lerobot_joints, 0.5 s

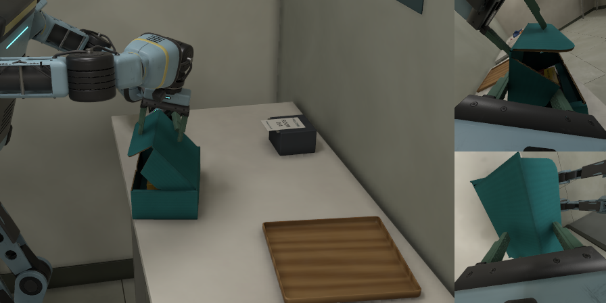R joints 111 8 -100 77 106 -86 -25, 473 1 181, -19 -1 -98, -98 -3 19, 89. L joints 58 49 -65 98 141 -31 47, 477 90 126, 22 -96 -20, -75 -3 -67, 70. Torso joints 471. Base. Camera 696 -1654 937, -3 90 -44, 100 4 1
{"right_j1.pos": 111.4, "right_j2.pos": 8.0, "right_j3.pos": -99.8, "right_j4.pos": 76.9, "right_j5.pos": 105.8, "right_j6.pos": -86.3, "right_j7.pos": -24.9, "right_grip.pos": 80, "left_j1.pos": 58.1, "left_j2.pos": 48.8, "left_j3.pos": -65.0, "left_j4.pos": 98.5, "left_j5.pos": 141.3, "left_j6.pos": -31.4, "left_j7.pos": 47.1, "left_grip.pos": 64, "t1.pos": 471.1, "forward.pos": 0.0, "left.pos": 0.0, "turn_left.pos": 0.0}

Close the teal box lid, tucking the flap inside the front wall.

{"right_j1.pos": 108.0, "right_j2.pos": 4.5, "right_j3.pos": -99.8, "right_j4.pos": 66.3, "right_j5.pos": 107.0, "right_j6.pos": -89.1, "right_j7.pos": -31.4, "right_grip.pos": 80, "left_j1.pos": 58.2, "left_j2.pos": 48.9, "left_j3.pos": -65.1, "left_j4.pos": 98.4, "left_j5.pos": 141.3, "left_j6.pos": -31.8, "left_j7.pos": 47.1, "left_grip.pos": 61, "t1.pos": 471.1, "forward.pos": 0.0, "left.pos": -0.1, "turn_left.pos": 0.0}
